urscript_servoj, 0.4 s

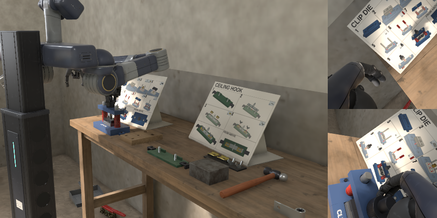R joints 3 102 -94 101 64 -74 78, 412 112 143, 0 -1 -100, 89 45 0, 34, tips 15 22 124, 24 71 125, 6 71 125, -10 42 56, -22 41 51. L joints 85 79 -58 86 93 -87 -26, 449 448 203, 0 0 -100, -91 42 0, 70, tips 15 -4 125, 24 -89 126, 7 -89 126, -10 -40 66, -22 -39 59. Torso joints 524. Base. Camera -814 -1274 526, 75 63 -22, 64 -77 0
servoj([0.0504, 1.7725, -1.6350, 1.7697, 1.1196, -1.2985, 1.3555]) # right
rq_move(164) # right
set_thumb([0.015, 0.022, 0.124]) # right
set_index([0.024, 0.071, 0.125]) # right
set_middle([0.006, 0.071, 0.125]) # right
set_ring([-0.010, 0.042, 0.056]) # right
set_little([-0.022, 0.041, 0.051]) # right
servoj([1.4758, 1.3816, -1.0203, 1.5054, 1.6197, -1.5170, -0.4548]) # left
rq_move(68) # left
set_thumb([0.015, -0.004, 0.125]) # left
set_index([0.024, -0.089, 0.126]) # left
set_middle([0.007, -0.089, 0.126]) # left
set_ring([-0.010, -0.040, 0.066]) # left
set_little([-0.022, -0.039, 0.059]) # left
set_torso([0.524])
set_base([0.000, 0.000, 0.0000])

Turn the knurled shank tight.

servoj([-0.2647, 1.8049, -1.7255, 1.4981, 1.2602, -1.7671, 2.0470]) # right
rq_move(202) # right
set_thumb([0.017, 0.040, 0.120]) # right
set_index([0.022, 0.059, 0.123]) # right
set_middle([0.006, 0.062, 0.123]) # right
set_little([-0.021, 0.042, 0.051]) # right
servoj([1.4746, 1.3839, -1.0192, 1.5054, 1.6207, -1.5179, -0.4523]) # left
rq_move(67) # left
set_index([0.024, -0.090, 0.125]) # left
set_little([-0.021, -0.040, 0.059]) # left
set_torso([0.523])
set_base([0.000, 0.000, -0.0001])
